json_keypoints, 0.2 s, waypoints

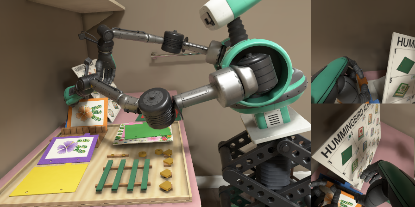R 683 -93 193, 21 32 -92, 11 -95 -30, 37, tips 15 21 125, 21 73 126, 4 73 125, -13 73 122, -27 75 109. L 766 -53 129, 10 -80 -59, -99 -12 0, 6, tips 18 -31 108, 18 -61 109, 7 -44 64, -9 -41 57, -21 -41 52. Base. Camera 243 990 385, 17 -95 -26, -99 -16 -7
{"right": {"points": [658.3, -131.3, 303.9, 680.2, -65.7, 201.8, 686.8, -119.7, 184.4], "thumb": [15.1, 20.8, 124.7], "index": [20.6, 72.8, 125.5], "middle": [3.5, 73.0, 125.4], "ring": [-12.6, 73.0, 121.5], "little": [-27.3, 74.9, 109.2]}, "left": {"points": [754.9, 43.6, 199.6, 753.4, -54.2, 128.9, 779.5, -51.0, 128.8], "thumb": [17.8, -31.0, 107.6], "index": [18.0, -60.9, 108.8], "middle": [6.6, -43.5, 63.9], "ring": [-9.4, -40.6, 57.5], "little": [-21.3, -40.7, 52.1]}, "base": [0.0, 0.0, 0.000]}

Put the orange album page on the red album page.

{"right": {"points": [663.6, -100.2, 293.9, 685.2, -34.4, 191.8, 692.0, -88.5, 174.4], "thumb": [15.2, 20.7, 124.7], "index": [20.6, 72.9, 125.5], "middle": [3.6, 73.0, 125.4], "little": [-27.4, 75.0, 109.2]}, "left": {"points": [750.1, 73.0, 193.7, 753.4, -34.1, 138.8, 773.2, -31.7, 138.9], "thumb": [20.4, -54.7, 92.9], "index": [22.9, -38.2, 93.2], "middle": [6.6, -44.5, 63.2], "ring": [-9.4, -40.8, 57.3], "little": [-21.3, -41.6, 51.2]}, "base": [0.2, 0.1, 0.000]}
